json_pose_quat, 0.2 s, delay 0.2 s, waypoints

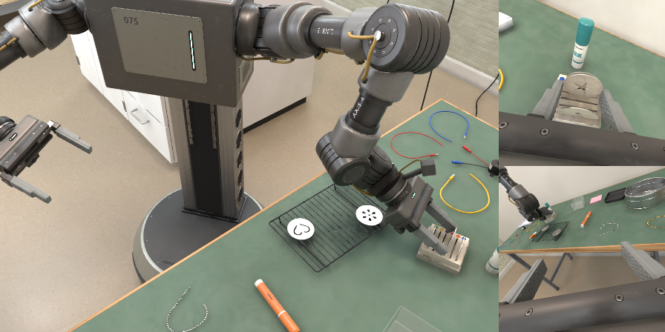R 506 -41 1027, 14 94 -31, 96 -20 -20, 110. L 372 670 898, 25 83 -49, 96 -29 0, 54. Camera 1005 447 1626, -69 -19 -69, -26 97 0
{"right": {"position": [0.506, -0.041, 1.027], "rotation": [0.430, -0.663, -0.462, -0.403], "gripper": 0.110}, "left": {"position": [0.372, 0.670, 0.898], "rotation": [0.301, -0.694, -0.515, -0.403], "gripper": 0.054}}

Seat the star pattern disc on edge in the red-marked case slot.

{"right": {"position": [0.506, -0.042, 1.027]}, "left": {"position": [0.373, 0.673, 0.894], "rotation": [0.266, -0.720, -0.537, -0.352], "gripper": 0.053}}
